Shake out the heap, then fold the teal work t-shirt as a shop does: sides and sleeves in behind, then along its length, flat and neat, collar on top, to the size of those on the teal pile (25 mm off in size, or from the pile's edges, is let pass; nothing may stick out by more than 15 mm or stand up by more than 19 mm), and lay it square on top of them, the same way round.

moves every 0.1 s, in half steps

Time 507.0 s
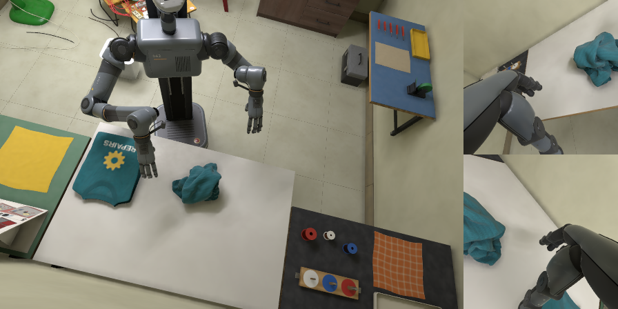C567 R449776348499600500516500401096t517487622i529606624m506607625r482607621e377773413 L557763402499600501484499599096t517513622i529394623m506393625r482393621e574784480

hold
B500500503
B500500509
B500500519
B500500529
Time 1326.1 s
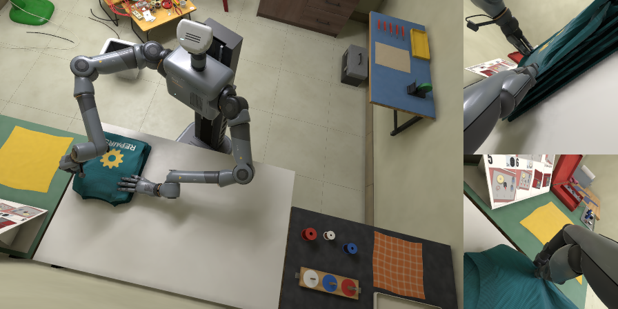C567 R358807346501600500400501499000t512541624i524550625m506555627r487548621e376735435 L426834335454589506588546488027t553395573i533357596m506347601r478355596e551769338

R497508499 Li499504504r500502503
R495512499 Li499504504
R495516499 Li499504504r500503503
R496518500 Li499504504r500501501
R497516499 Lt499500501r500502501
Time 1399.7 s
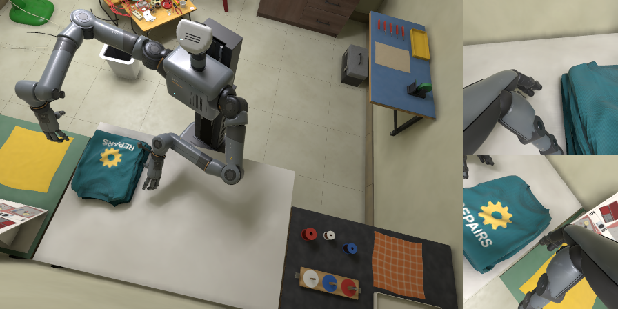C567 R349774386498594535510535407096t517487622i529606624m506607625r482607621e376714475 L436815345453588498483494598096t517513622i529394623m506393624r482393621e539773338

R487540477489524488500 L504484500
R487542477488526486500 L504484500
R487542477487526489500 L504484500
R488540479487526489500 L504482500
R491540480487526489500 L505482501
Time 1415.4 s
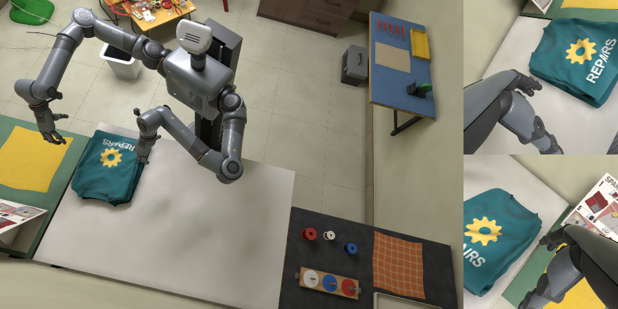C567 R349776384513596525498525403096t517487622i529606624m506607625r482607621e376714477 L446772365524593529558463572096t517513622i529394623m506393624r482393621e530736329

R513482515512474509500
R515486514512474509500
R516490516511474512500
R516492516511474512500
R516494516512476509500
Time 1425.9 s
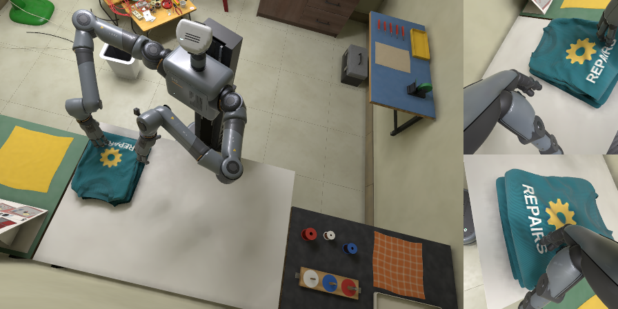C567 R375808397480592535544540420096t517487622i529606624m506607625r482607621e376718480 L446772365523593529558463572096t517513622i529394623m506393624r482393621e530736329

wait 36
R498502501
R498504501501500502500
R498504501
R498502504
R496500505
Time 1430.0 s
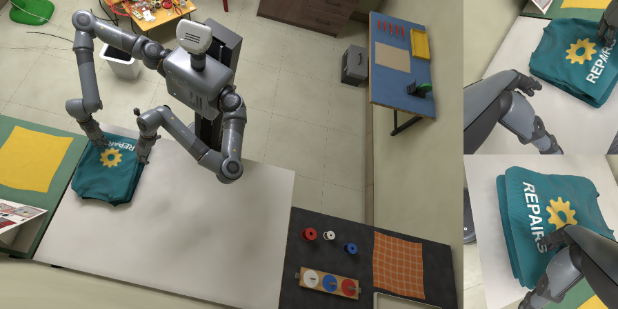C567 R374808397480591535544541420096t517487622i529606624m506607625r482607621e376718480 L446772365523593529558463572096t517513622i529394623m506393624r482393621e530736329

R498500504
R498500504
R496500505502500499500
R495500507
R497500506
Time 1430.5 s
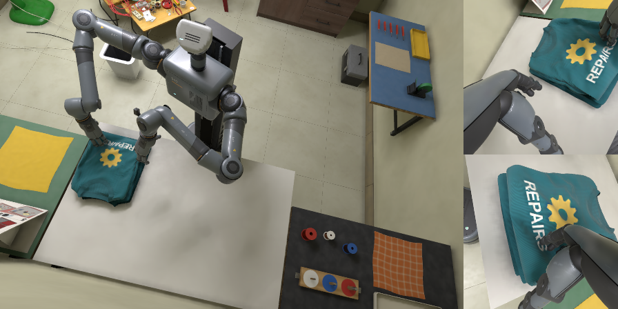C567 R373808399480591536544541420096t517487622i529606624m506607624r482607621e376718480 L446772365523593529558463572096t517513622i529394623m506393624r482393621e530736329

R499500505
R498500504
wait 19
Rm500500501
hold
hold
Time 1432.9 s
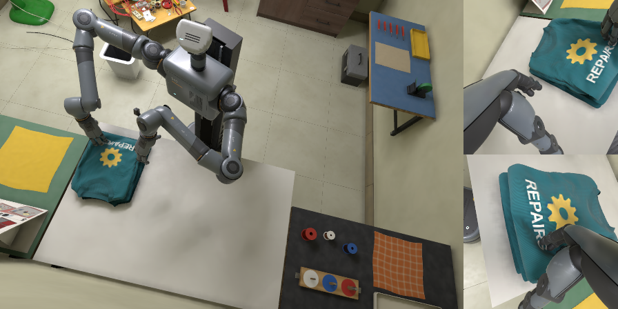C567 R373808399480591536544541420096t517487622i529606624m506607624r482607621e376718481 L446772365523593529558463572096t517513622i529394623m506393624r482393621e530736329

Rm500499500
hold
hold
hold
hold
Rm500500499
hold
hold
hold
hold
hold
hold
Rm500499501
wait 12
Rm500500499
hold
hold
hold
hold
Rm500500501
hold
hold
R498500501
R497500502m500499500
R496500505498498501500
hold
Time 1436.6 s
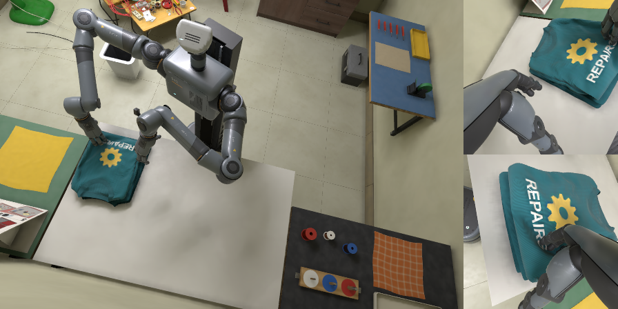C567 R372808400480591535544541420096t517487622i529606624m506607625r482607621e376718482 L446772365523593529558463572096t517513622i529394623m506393624r482393621e530736329

hold
hold
hold
hold
R498500501
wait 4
R501494502500502500500
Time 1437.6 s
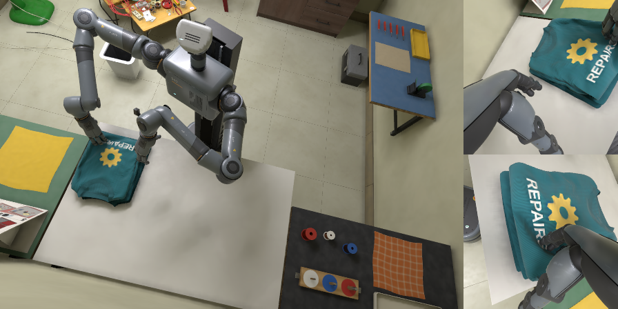C567 R372808400480591535545541420096t517487622i529606624m506607625r482607621e376718482 L446772365523593529558463572096t517513622i529394623m506393624r482393621e530736329

R499488503
R498484501502502499500
R498484501
R498486501
R499486503
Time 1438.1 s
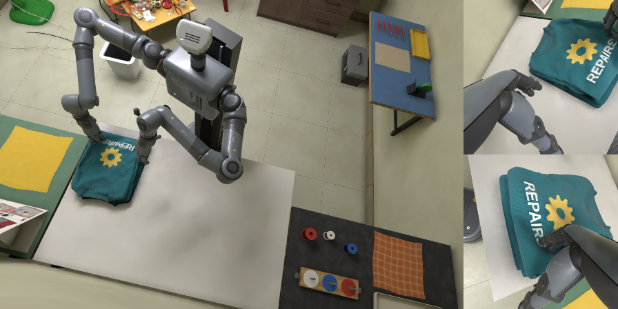C567 R371805401481591536544541420096t517487622i529606624m506607625r482607621e377717483 L446772365524593529558463572096t517513622i529394623m506393624r482393621e530736329

R498484501
R498486501
R498492501
hold
hold
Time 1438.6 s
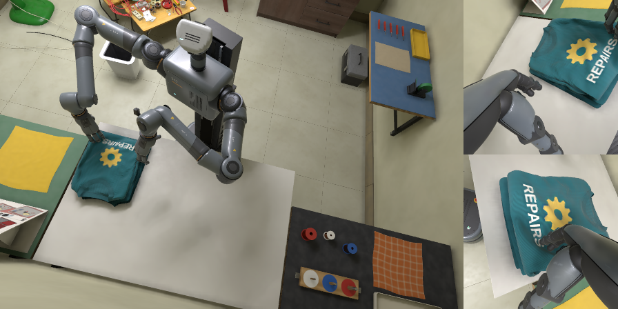C567 R371802401481591536544541420096t517487622i529606624m506607625r482607621e377716484 L446772365524593529558463572096t517513622i529394623m506393624r482393621e530736329

hold
hold
R497484499
R492466498
R484452496
R481442495
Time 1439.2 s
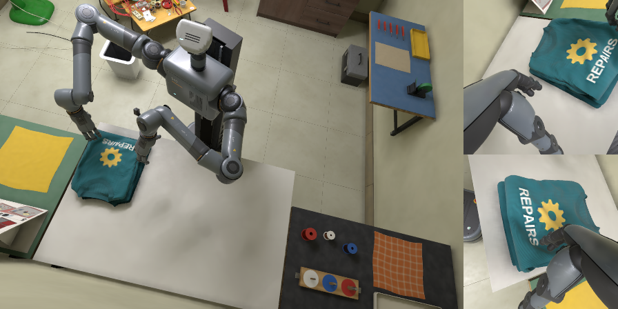C567 R368794400481591536544541420096t517487622i529606624m506607625r482607621e378715485 L446772365523593529558463572096t517513622i529394623m506393624r482393621e530736329

R477440492500502500500
R472444488500508500500
R469446483502512499500
R467448479502516499500
R464450474501518502500
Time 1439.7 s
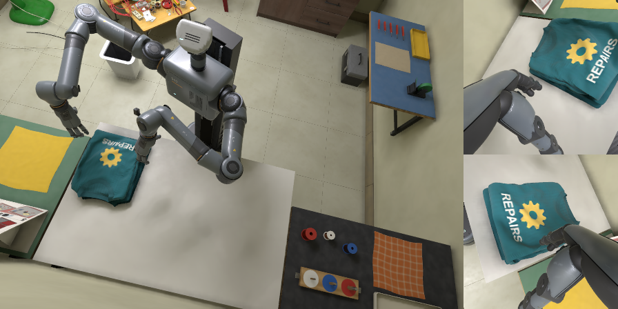C567 R360779396485591538535541416096t517487622i529606624m506607625r482607621e378713483 L446772365524593529558463572096t517513622i529394623m506393624r482393621e530736329

R463454473503518501500e495486468
R470464476503514501500e496486470
R478474482501510502500e495498480
R488488491e497502490
hold
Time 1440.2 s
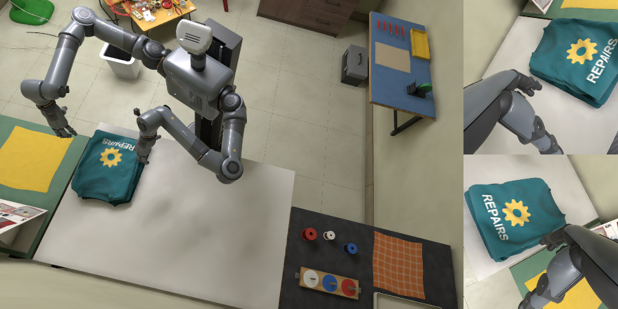C567 R354772391488591541527542413096t517487622i529606624m506607625r482607621e377712477 L446772365523593529558463572096t517513622i529394623m506393624r482393621e530736329

hold
hold
hold
hold
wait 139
R498496508 L516500491
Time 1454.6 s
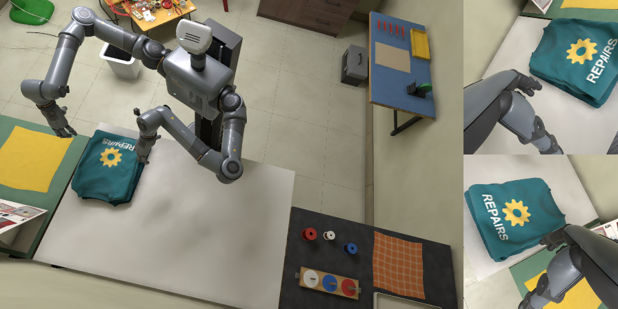C567 R354772391488591541527542413096t517487622i529606624m506607625r482607621e377712477 L446772365524593529558463572096t517513622i529394623m506393624r482393621e530736329

R497492518 L532498479
R494488526 L549498469
R491486533 L561496462
R490484535 L565496460
R490484535 L565496460
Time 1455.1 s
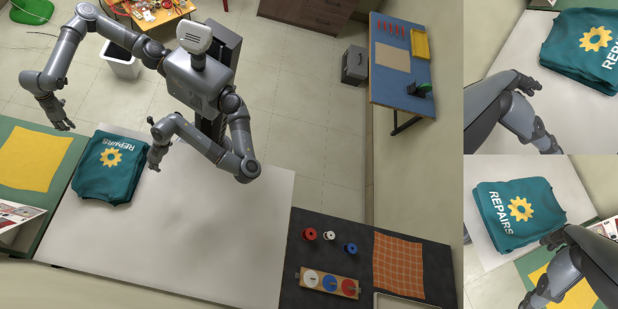C567 R352769398488591540527542413096t517487622i529606624m506607625r482607621e378711483 L459771356523593529558463572096t517513622i529394623m506393624r482393621e548736330

R490486535 L564498459
R490486535 L564498459
R490486535 L564496459
R490486535 L561496462e571486535
R493488527 L549498469e551502528
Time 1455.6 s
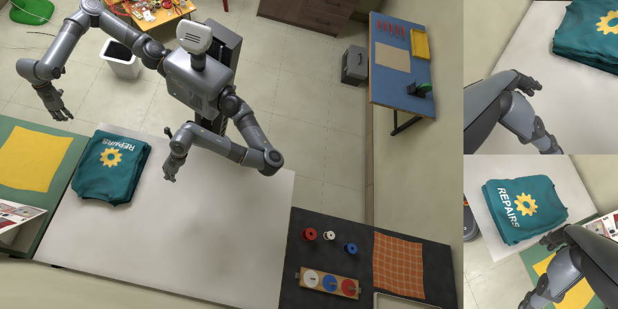C567 R349765409488591540527542413096t517487622i529606624m506607625r482607621e381712490 L478770344523593529558463572096t517513622i529394623m506393624r482393621e570732338

R494492517 L534498478e533516518
L516500488e514512508
R499502503 Le505506501
R500500500
hold
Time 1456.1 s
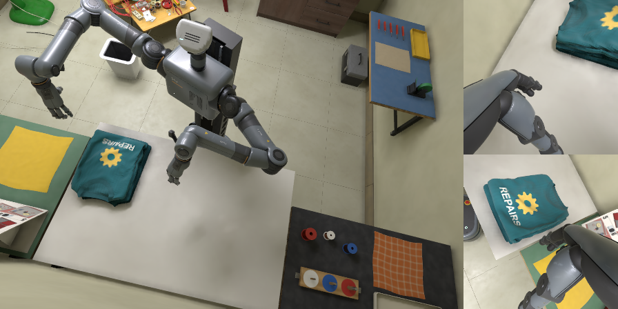C567 R349764411488591540527542413096t517487622i529606624m506607625r482607621e382711492 L481770342523593529558462572096t517513622i529394623m506393624r482393621e575734341

hold
hold
R500500500
hold
hold
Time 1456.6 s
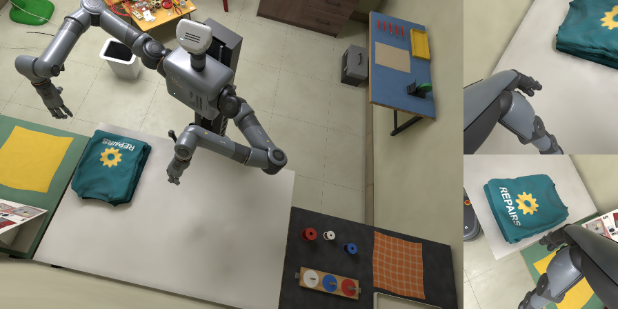C567 R349764411488591541527542413096t517487622i529606624m506607625r482607621e382711492 L481770342523593529558462572096t517513622i529394623m506393624r482393621e575734341

hold
hold
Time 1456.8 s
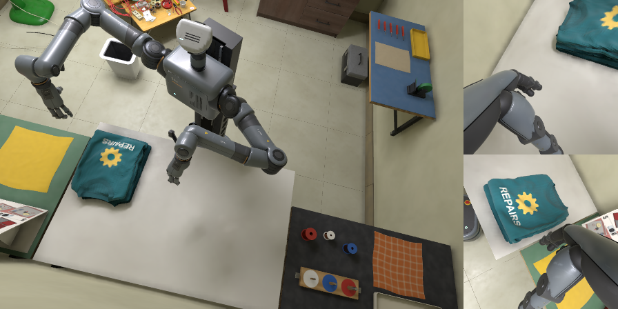C567 R349764411488591541527542413096t517487622i529606624m506607625r482607621e382711492 L481770342523593529558462572096t517513622i529394623m506393624r482393621e575734341

hold
hold
hold
hold
hold
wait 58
done
